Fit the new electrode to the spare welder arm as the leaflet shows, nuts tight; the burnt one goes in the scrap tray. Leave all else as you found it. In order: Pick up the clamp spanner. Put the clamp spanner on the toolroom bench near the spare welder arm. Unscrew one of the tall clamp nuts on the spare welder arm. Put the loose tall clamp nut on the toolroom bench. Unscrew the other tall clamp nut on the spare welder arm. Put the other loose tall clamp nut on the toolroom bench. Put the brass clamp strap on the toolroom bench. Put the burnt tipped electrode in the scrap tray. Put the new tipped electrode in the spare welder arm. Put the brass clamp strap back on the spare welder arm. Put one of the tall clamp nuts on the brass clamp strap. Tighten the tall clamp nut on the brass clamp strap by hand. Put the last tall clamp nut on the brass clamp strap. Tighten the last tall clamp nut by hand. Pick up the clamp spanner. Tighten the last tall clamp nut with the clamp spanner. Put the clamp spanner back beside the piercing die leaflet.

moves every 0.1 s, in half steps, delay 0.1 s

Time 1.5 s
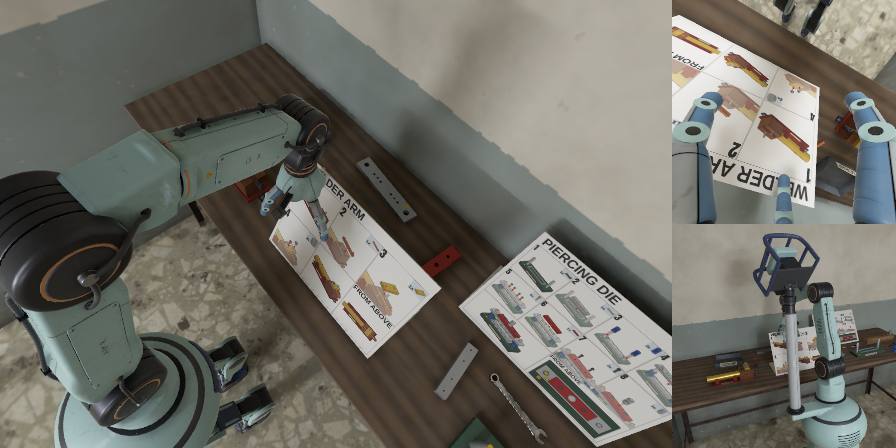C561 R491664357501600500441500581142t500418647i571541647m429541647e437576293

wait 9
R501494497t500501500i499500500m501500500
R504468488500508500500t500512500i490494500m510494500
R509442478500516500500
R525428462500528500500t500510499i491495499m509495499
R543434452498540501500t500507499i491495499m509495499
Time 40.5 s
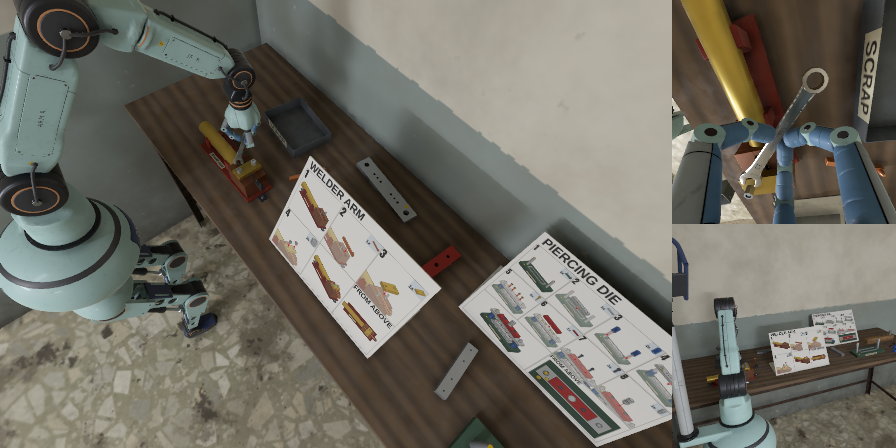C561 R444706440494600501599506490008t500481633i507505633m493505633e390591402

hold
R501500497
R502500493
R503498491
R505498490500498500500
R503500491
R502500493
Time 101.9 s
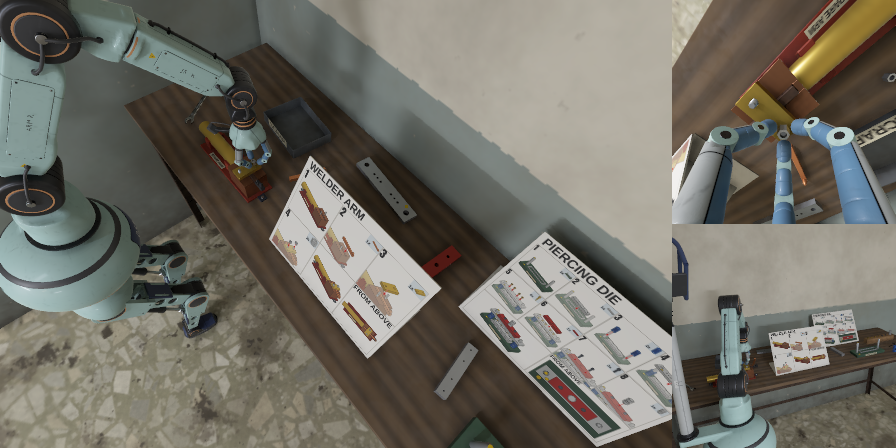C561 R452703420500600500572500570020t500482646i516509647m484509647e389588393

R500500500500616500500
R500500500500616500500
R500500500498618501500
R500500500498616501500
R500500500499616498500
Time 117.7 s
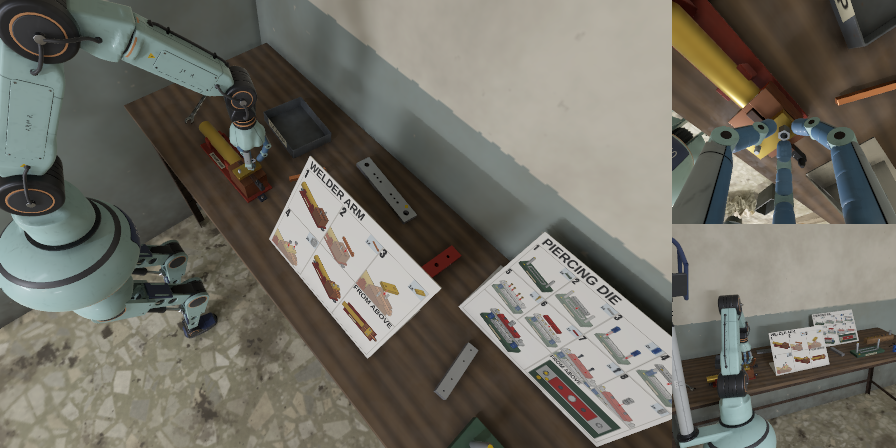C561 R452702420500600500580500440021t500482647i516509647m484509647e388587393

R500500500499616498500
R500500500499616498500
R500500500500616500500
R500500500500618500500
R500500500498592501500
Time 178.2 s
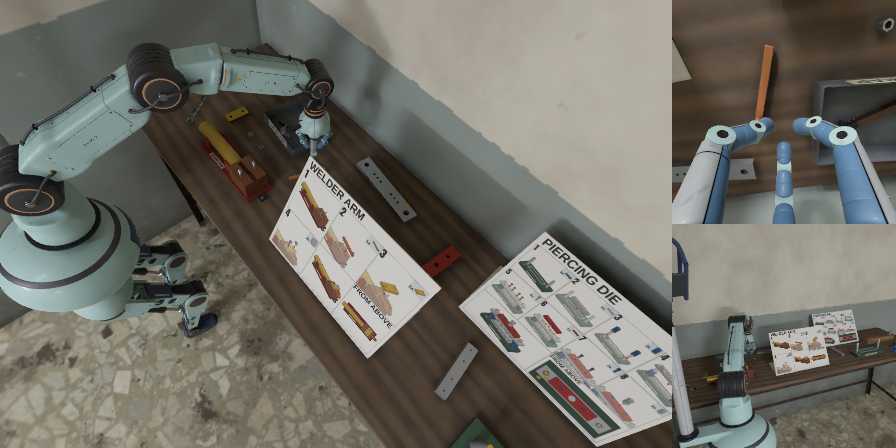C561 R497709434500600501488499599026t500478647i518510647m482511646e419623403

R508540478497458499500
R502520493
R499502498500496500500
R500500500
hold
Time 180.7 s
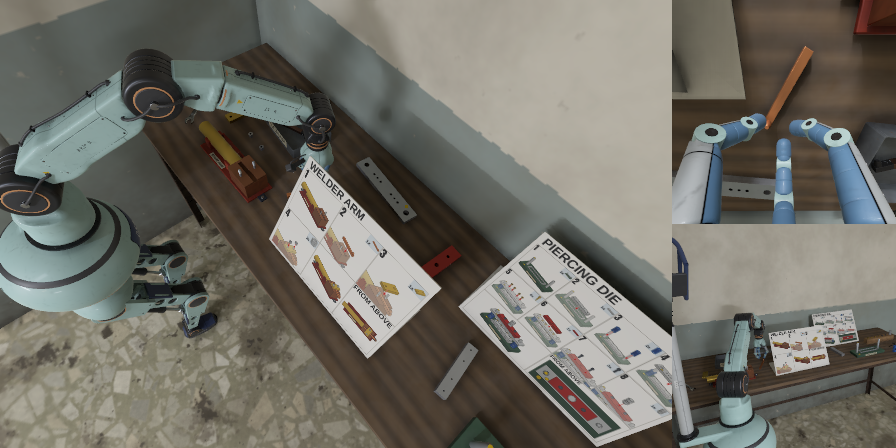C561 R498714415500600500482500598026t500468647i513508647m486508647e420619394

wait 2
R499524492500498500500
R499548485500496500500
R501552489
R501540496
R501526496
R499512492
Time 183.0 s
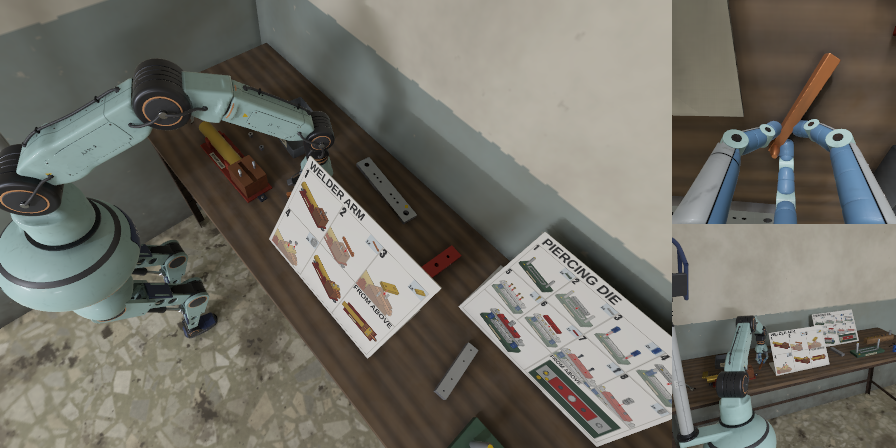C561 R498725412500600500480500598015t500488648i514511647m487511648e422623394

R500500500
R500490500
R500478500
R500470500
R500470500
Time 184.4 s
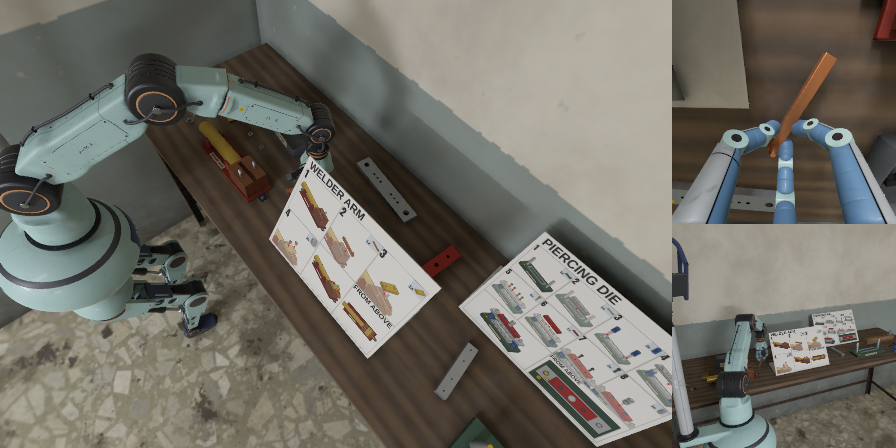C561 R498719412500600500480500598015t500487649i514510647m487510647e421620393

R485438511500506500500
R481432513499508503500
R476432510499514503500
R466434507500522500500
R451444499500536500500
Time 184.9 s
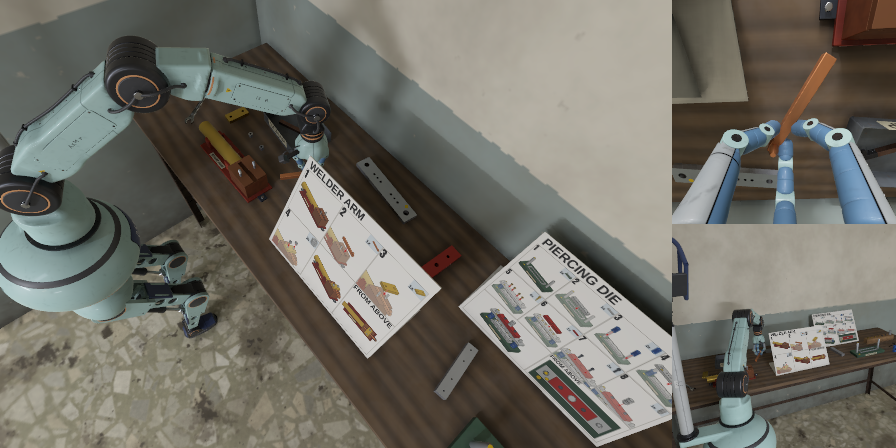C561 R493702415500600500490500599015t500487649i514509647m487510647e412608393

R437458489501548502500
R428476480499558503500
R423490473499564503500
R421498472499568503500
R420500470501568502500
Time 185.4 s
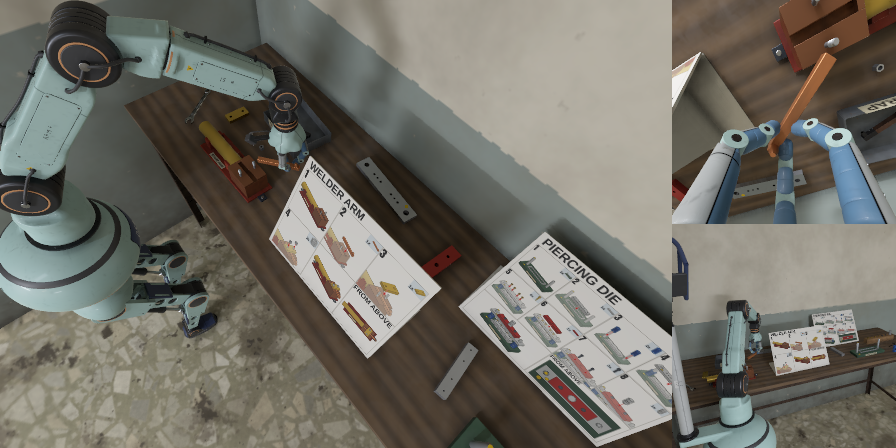C561 R477695411500600500533500594015t500487649i514509647m487510647e400595391

R423506471500564500500
R432512474499556503500
R456522483499536503500
R480530492501518502500
R493522498
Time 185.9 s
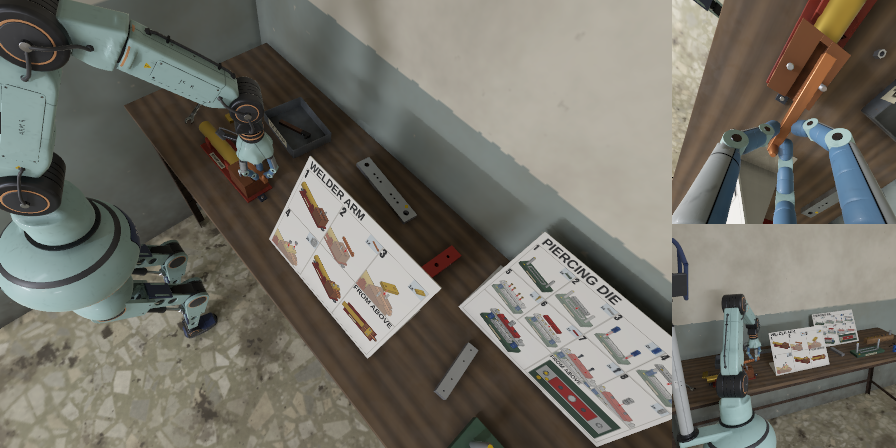C561 R459698404500600500576500565015t500487649i514509647m487510647e389586387

R498506501500502500500
R500498500
hold
hold
hold
hold
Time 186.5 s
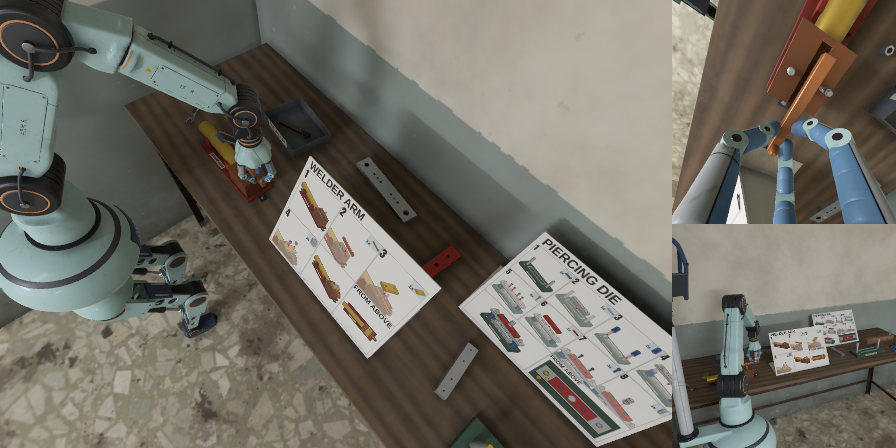C561 R458700404500600500578500562015t500487649i514509647m487510647e389586387

R500508500501498502500
R500518500
R500522500500498500500
R500522500
R498518501
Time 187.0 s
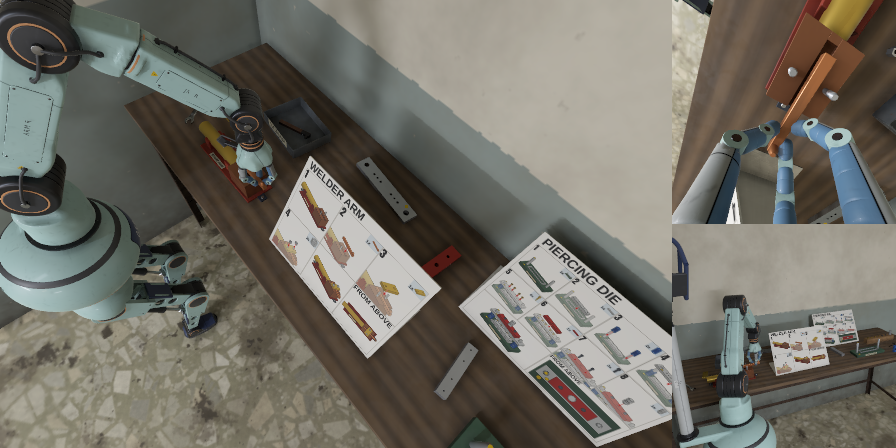C561 R458704404500600500578500563015t500487649i514509647m487510647e391588388

R500512500
R500510500
R500512500
R500512500
R500510500
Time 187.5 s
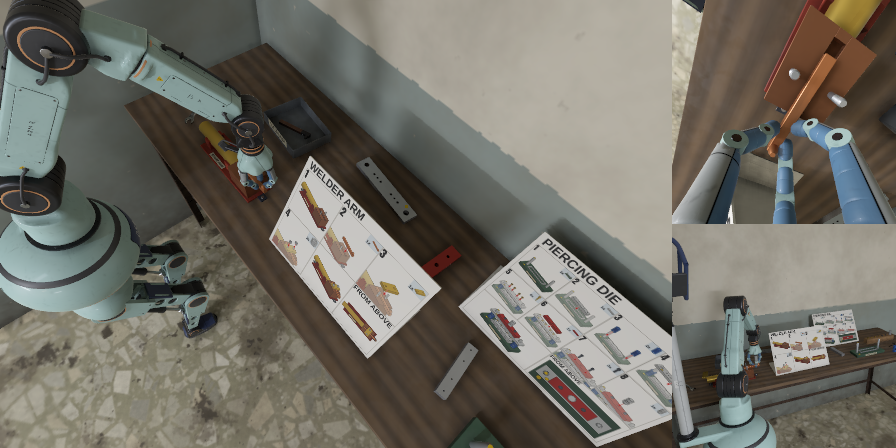C561 R458709404500600500577500563015t500487649i514509647m487510647e394590389

hold
hold
R500500500
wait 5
R500502500
hold
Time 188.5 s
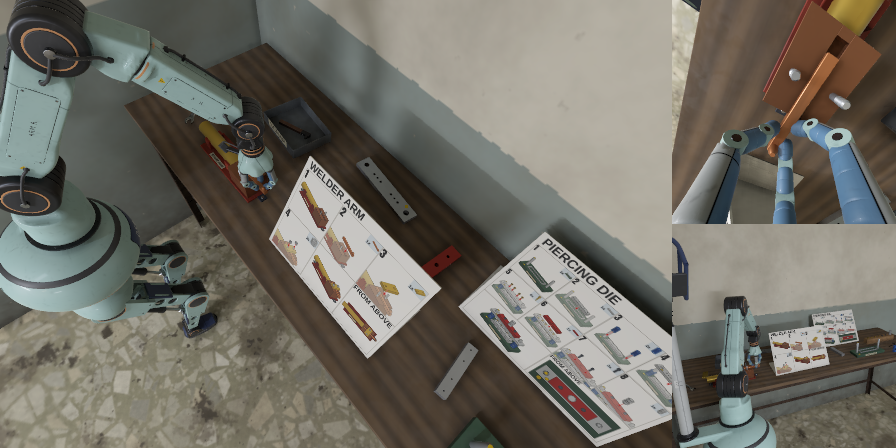C561 R458709404500600500577500563015t500487649i514509647m487510647e394590389

hold
Rt500502498i499498500m500497499
Rt500492498i499496500m500495498
Ri499495500m500493497
R498500501t500492498i499493499m500491497
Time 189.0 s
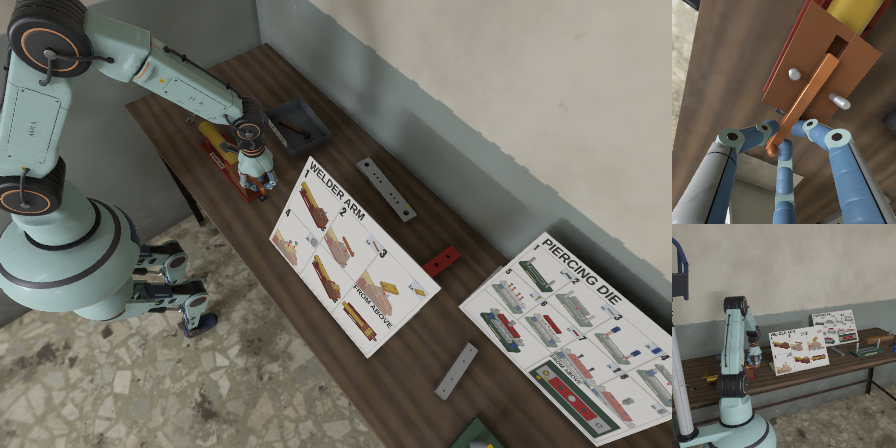C561 R458710404500600500577500563018t500481647i513509647m486509647e394590389

Rt500490499i499492498m500491497
Rt500486501
Rt500488502i499494497m502493498
hold
hold
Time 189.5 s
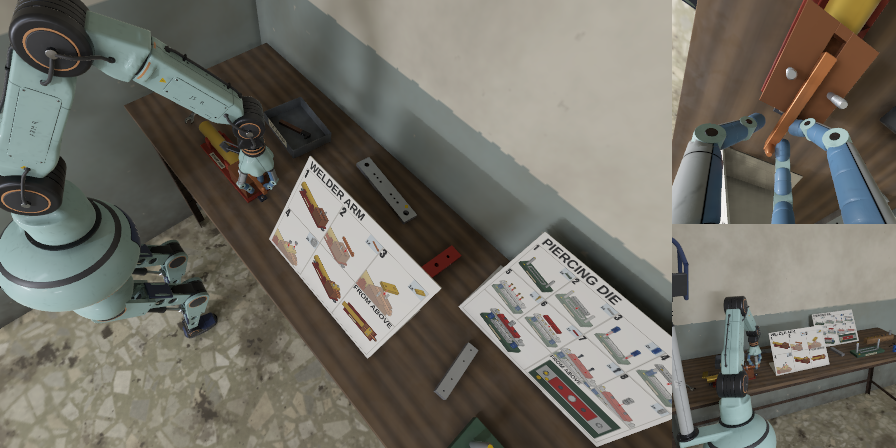C561 R459710405500600500577500563027t500465648i513507646m486506646e394590389

R506498494
R516498491
R526500483i500502501m500502501
R532500477i500506502m499507503
R534500480i500507502m498510503
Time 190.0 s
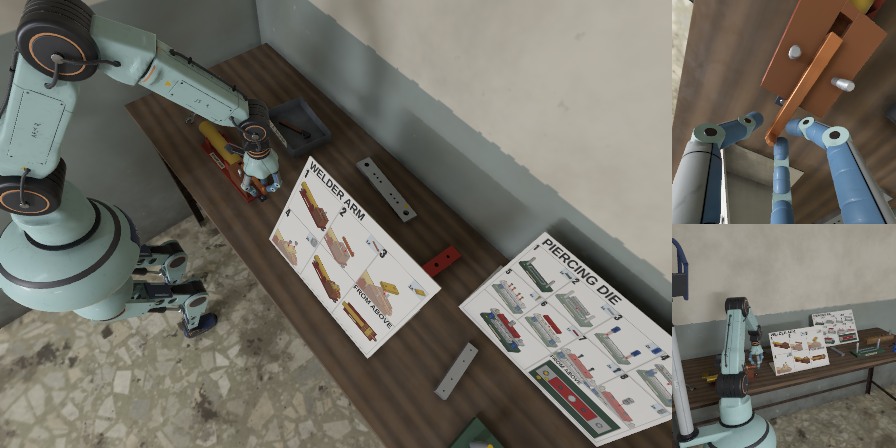C561 R463709402500600500577500563026t500465648i513505646m487505646e396591388

R532502489t500502499i500502501m499503501
R525500500i500499500m500499500
R511500503t500503499m500497499
hold
Rt500501499
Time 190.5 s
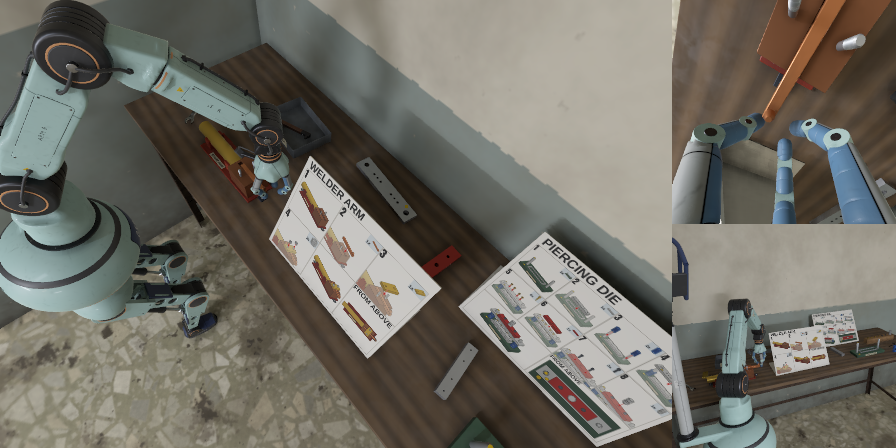C561 R469710400500600500577500563027t500467647i513508647m487509647e401594388

R503500501m500499500
R506500504
R505500509
R503500509
R501500508
R496500508t500501500
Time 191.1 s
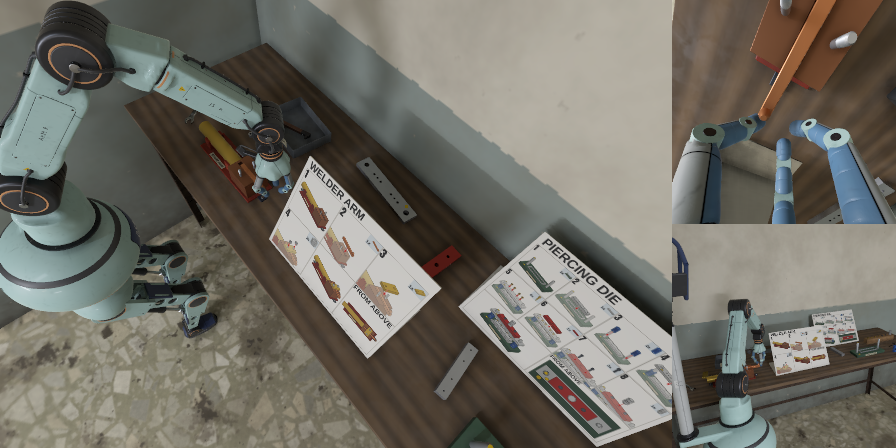C561 R470709402500600500577500563026t500468647i513508647m487508647e401595388

R492500509
R492500509t500502500
R494500508t500502500
R496500506
R495500504
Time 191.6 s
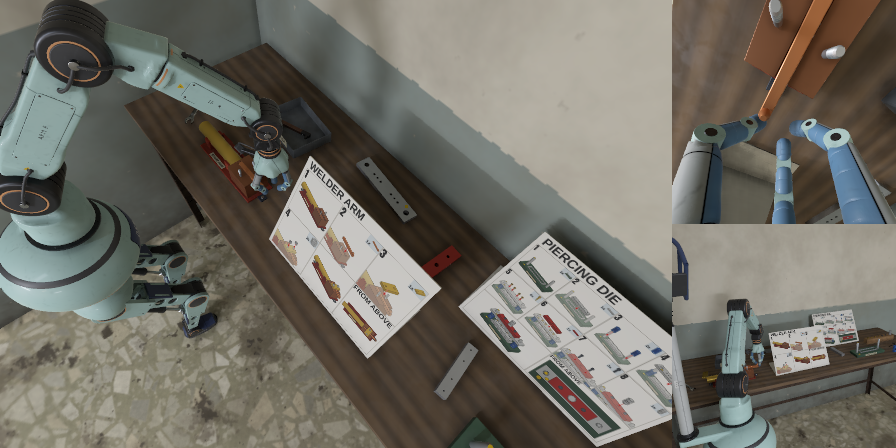C561 R468710404500600500577500563025t500469647i513508647m487508647e400594389

R495500504t500499500
R497500505t500498500
R497500505t500496500
R497500503t500496500
R495500504
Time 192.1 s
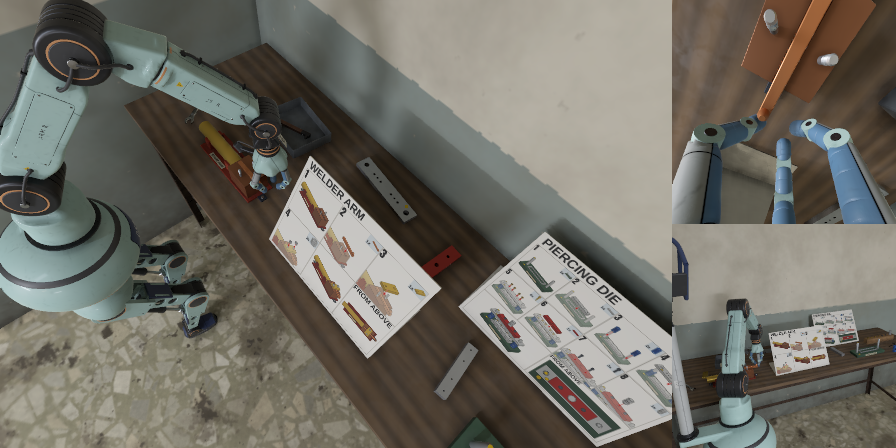C561 R467710405500600500577500563026t500468647i513508647m487508647e400594389

R500500500t500499500
Rt500501500
Rt500503500
Rt500505500
Rt500506500
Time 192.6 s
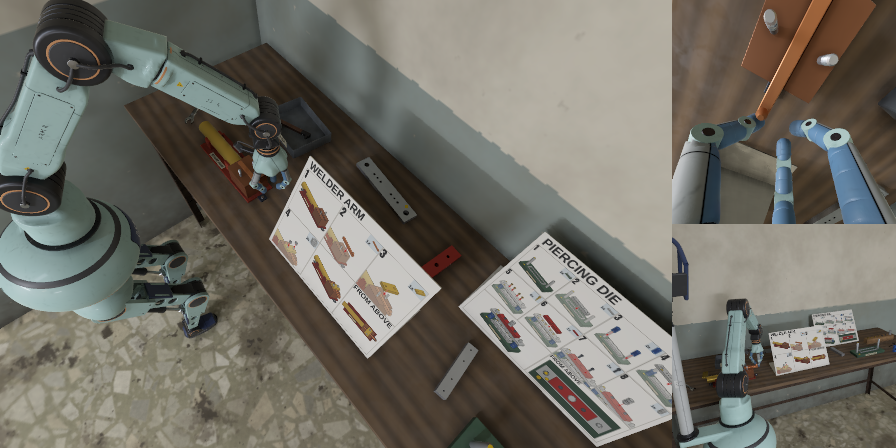C561 R467710405500600500577500563027t500467646i513508647m487508647e400594389

hold
R499494498t500498500i515508500m485508500
R504478492t500490500i519510500m481511500
R506460494t500488500
R501442504500498500500t500493500
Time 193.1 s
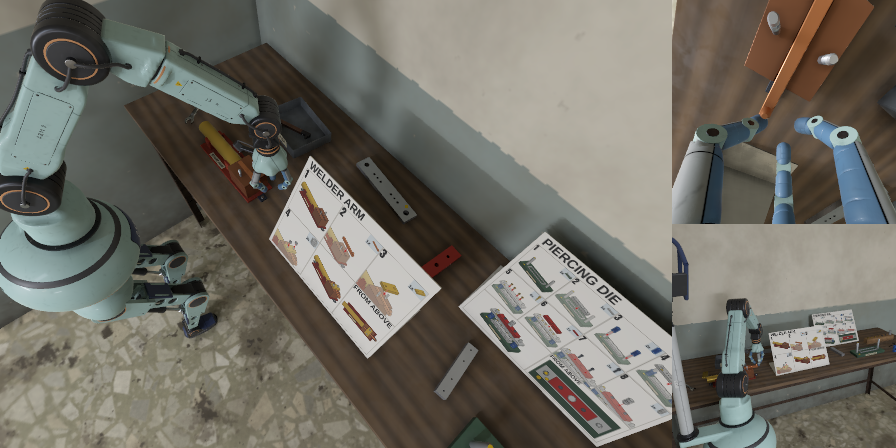C561 R468706404500600500577500563047t500465647i526515647m474515647e398593389

R491440528500490500500t500499500
R473462564500480500500
R461486591500474500500
R456498601501472502500
R456498601501470502500
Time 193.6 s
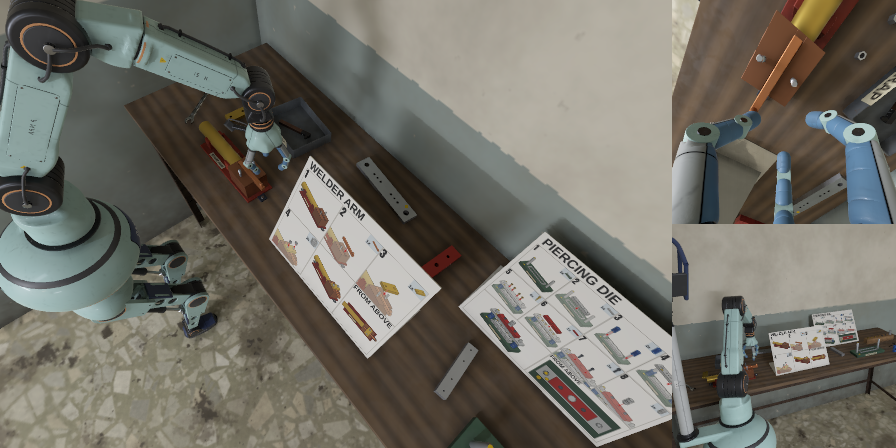C561 R462696419500600500567500575059t500462647i532518647m468519647e391589394

R455500599500470500500
R454500602500470500500
R456500601501470502500
R456498603503470501500
R456500601503470501500
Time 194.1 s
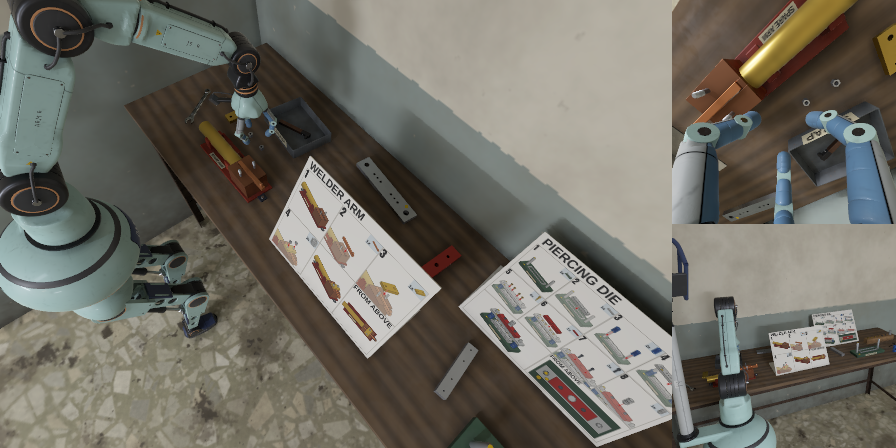C561 R449696447500600499543501590059t500462647i532518647m468519647e388591404

R456500601502470499500
R458500601500470500500
R458502601501470502500
R456506601503470501500
R458520596502468499500
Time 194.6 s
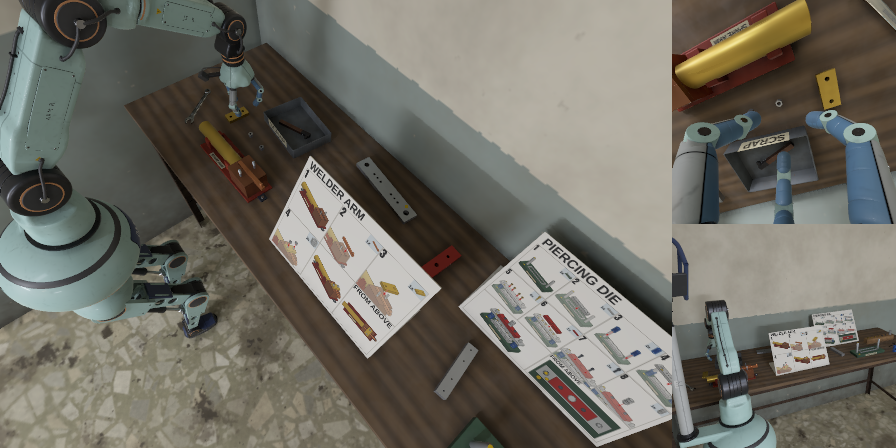C561 R438696471499600499519501598059t500462647i532518647m468519647e386596414

R464546582502464499500
R472570562503462501500
R484578535501468502500
R494566513502478499500
R501534502502490499500
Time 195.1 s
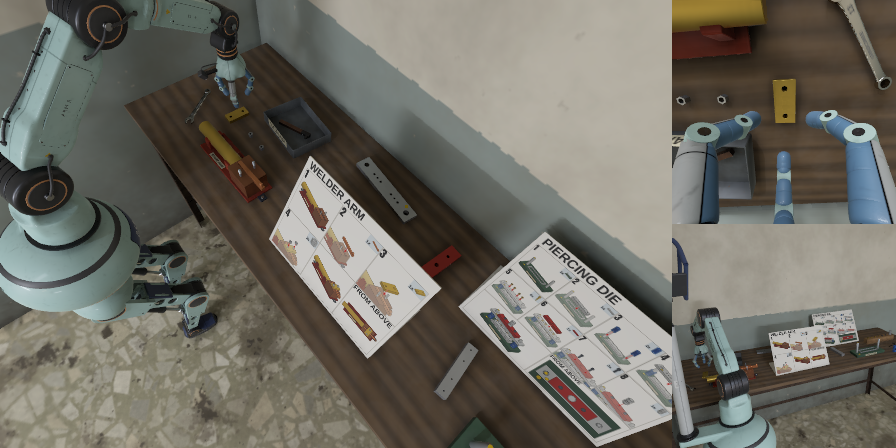C561 R430711491499600499485501599059t500462647i532518647m468519647e387608428

hold
hold
R499502498
hold
R500500500
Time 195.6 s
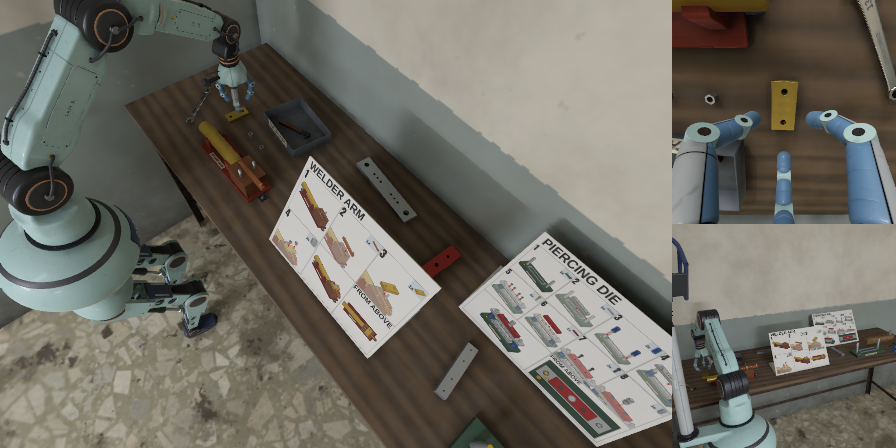C561 R430714491499600500483500599059t500462647i532518647m468519647e388608429

hold
hold
R500526500500504500500
R500550500500508500500
R500554500
R500542500
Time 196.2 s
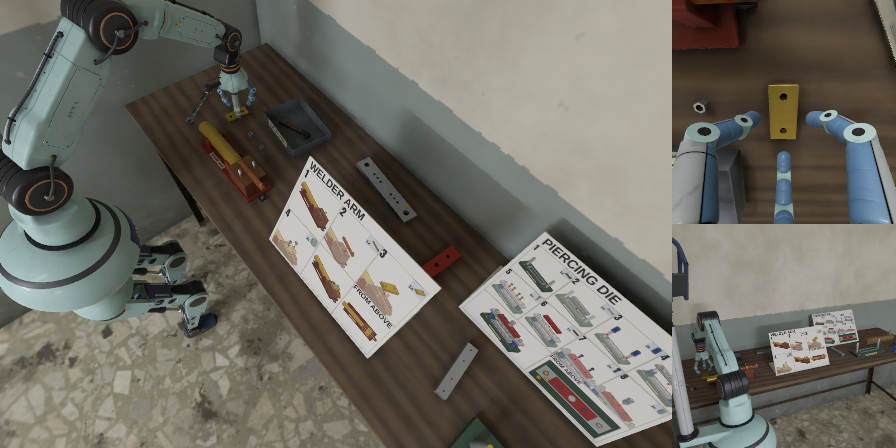C561 R430721491499600500486500599059t500462647i532518647m468519647e389611430

R500524500
hold
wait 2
Rt500510502i494496502m505497500
hold
Rt500511501i493496501
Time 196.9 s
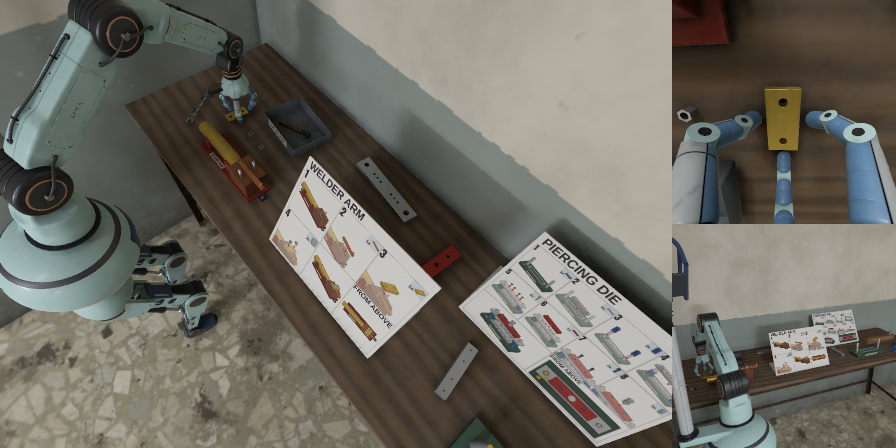C561 R430725491499600500486500599056t500464647i531518648m468518647e390613432

Rt500514498i491496500
Rt500515498i491496500
R500502500t500515497i491496500
Rt500517496i490495499
Rt500520493i490494498m500500499
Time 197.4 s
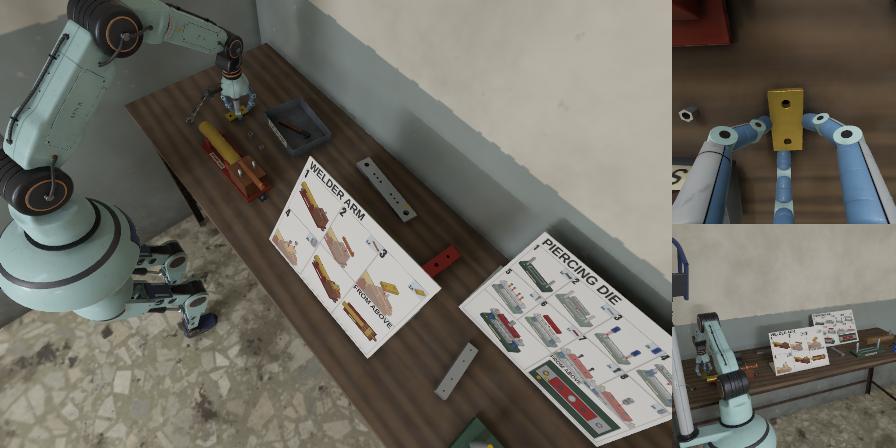C561 R430725491499600500486500599041t500478649i526517650m472516647e390613431

Rt500523490m501499498
Rt500524487
Rm504496497
Rt500520487m506494498
Rt500514491i491491498m505495499
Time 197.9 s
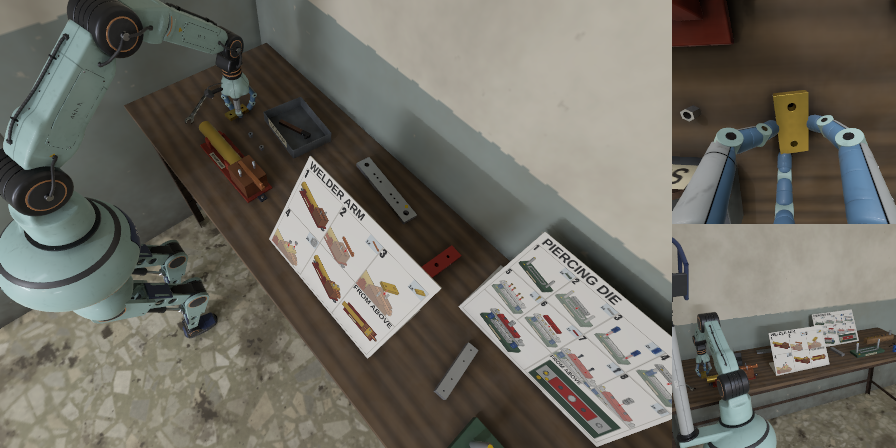C561 R430724491499600500486500599040t500486646i527523651m470519646e390613431

Rt500504498i497496499m502498500
Rt500497502i500499500m499501501
Rt500495501i502501499m497502500
Rt500495501i504502500m495503500
Rt500479499i512503497m486508500
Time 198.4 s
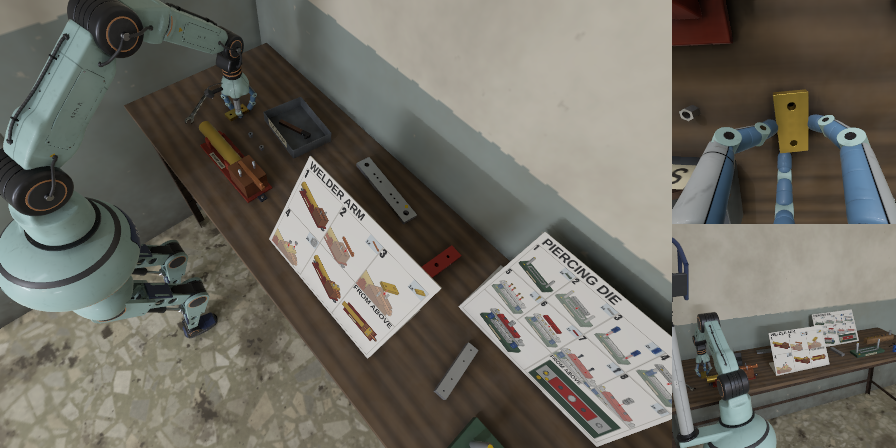C561 R430725491499600500486500599045t500482647i528523650m468519646e390613431

Rt500477499i514503496m486507500
Rt500480499i512501495m492504500
Rt500492500i505498497m500499500
Ri498497500m505497500
Rt500501500i496497501m507495500
